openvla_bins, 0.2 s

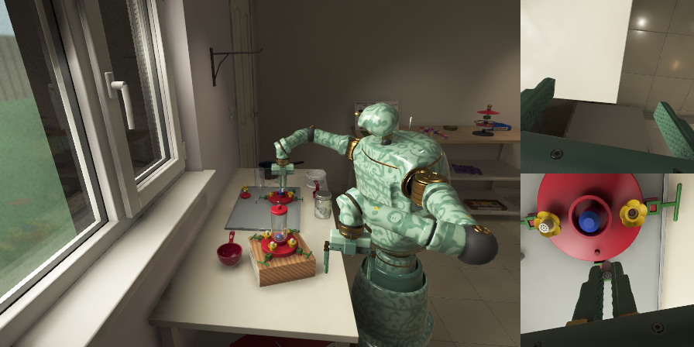R 115 70 1503, 2 96 28, 100 -1 -5, 10. L 255 286 860, 0 97 25, 96 7 -25, 110. Base. Camera 1525, -4 -93 -37

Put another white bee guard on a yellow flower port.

150 128 150 128 116 123 16 128 128 128 128 128 128 254 128 128 128
